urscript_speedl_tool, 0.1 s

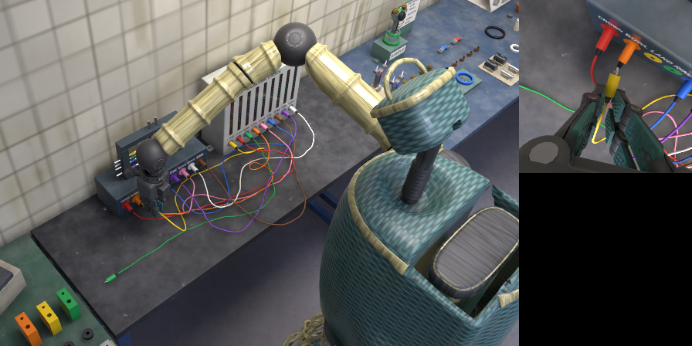R -214 1403 1105, -4 100 2, 56 0 83, 12. Base. Camera 2312, 5 74 67, 100 -7 0

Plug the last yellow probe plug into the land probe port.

speedl(in_tool([0.019, 0.074, 0.072, -0.04, -0.04, 0.52]), a=5)
rq_move(241)
set_base([0.000, 0.000, 0.00])
